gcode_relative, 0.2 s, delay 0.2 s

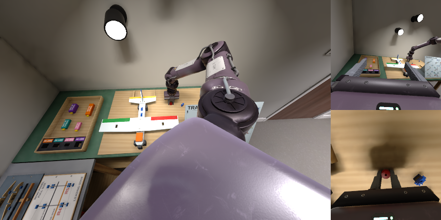R 397 -537 21, 0 0 -100, -77 -64 0, 24. L 449 397 403, 48 -88 -7, -87 -48 10, 110. Base. Head -53 55. Camera 97 -58 727, 34 -46 -82, -80 -60 0

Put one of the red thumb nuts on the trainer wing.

T1 G91 G1 X0.4 Y6.9 Z13.3 A0.0 B0.1 C4.9 S10.6
